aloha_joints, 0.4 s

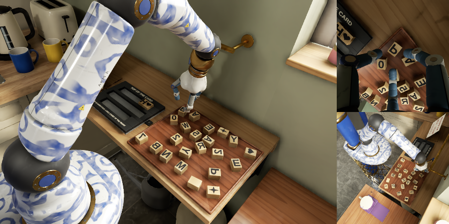R joints 7 34 7 94 14 50 64, 568 51 77, 5 25 -97, 30 -93 -23, 48, tips 0 -32 146, 28 16 146, -28 16 146. Torso joints 582. Base. Camera 20 -359 605, 57 51 -65, 69 -72 4
[0.117, 0.594, 0.127, 1.645, 0.241, 0.871, 1.110, 0.34, 0.000, -0.032, 0.146, 0.028, 0.016, 0.146, -0.028, 0.016, 0.146, 0.582, 0.000, 0.000, 0.000]

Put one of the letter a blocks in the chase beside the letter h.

[0.160, 0.674, 0.060, 1.566, 0.401, 0.922, 1.381, 0.34, 0.000, -0.032, 0.146, 0.028, 0.016, 0.146, -0.028, 0.016, 0.146, 0.582, 0.000, 0.000, 0.001]
